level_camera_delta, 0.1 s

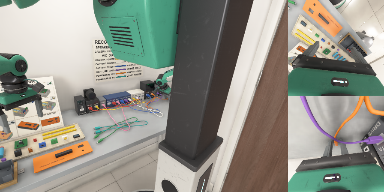R 230 532 1252, 37 87 33, -67 0 74, 26. L -423 335 507, 0 100 0, -36 0 -93, 110. Base. Camera 548, 2 39 92, 100 -5 0

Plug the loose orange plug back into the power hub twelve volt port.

R500502500500500500474 L500500500 B500500500
